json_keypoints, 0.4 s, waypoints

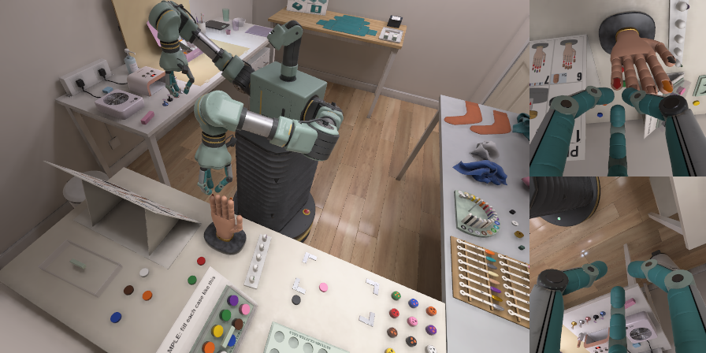R 375 -252 322, 0 1 -100, 74 -67 -1, 28, tips 0 -22 147, 19 11 147, -19 11 146. L 586 148 258, 20 6 -98, -62 78 -8, 12, tips 0 14 147, 12 -6 146, -13 -7 147. Base. Camera 891 552 844, -55 -40 -73, -63 77 6
{"right": {"points": [375.0, -252.3, 441.8, 357.0, -235.7, 321.9, 392.4, -267.6, 321.6], "thumb": [0.0, -22.2, 146.9], "index": [18.7, 10.7, 146.7], "middle": [-18.8, 11.0, 146.3]}, "left": {"points": [561.8, 140.5, 375.2, 576.4, 160.2, 256.6, 596.4, 135.1, 259.3], "thumb": [0.0, 14.3, 146.6], "index": [12.0, -6.4, 146.1], "middle": [-12.5, -7.3, 146.8]}, "base": [0.0, 0.0, 0.000]}

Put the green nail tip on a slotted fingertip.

{"right": {"points": [374.7, -252.5, 441.8, 356.6, -235.7, 322.0, 392.2, -267.9, 321.7], "index": [19.0, 10.7, 146.8], "middle": [-19.1, 11.1, 146.5]}, "left": {"points": [596.3, 184.1, 374.4, 613.4, 201.2, 255.6, 629.3, 171.6, 258.4], "thumb": [0.0, 15.3, 146.6], "index": [13.0, -7.4, 147.1], "middle": [-12.6, -7.5, 146.8]}, "base": [0.1, 0.1, 0.000]}
